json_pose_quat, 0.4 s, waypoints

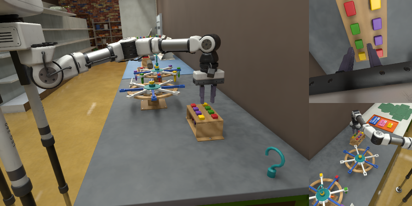R 849 -105 111, 0 0 -100, -99 14 0, 31. Base. Camera 497 -791 402, 18 92 -36, 98 -21 -6
{"arm": {"position": [0.849, -0.105, 0.111], "rotation": [0.001, -0.657, 0.754, 0.002], "gripper": 0.031}, "base": [0.000, 0.000, 0.000]}

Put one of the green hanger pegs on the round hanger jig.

{"arm": {"position": [0.851, -0.107, 0.086], "rotation": [-0.003, -0.654, 0.757, 0.004]}}
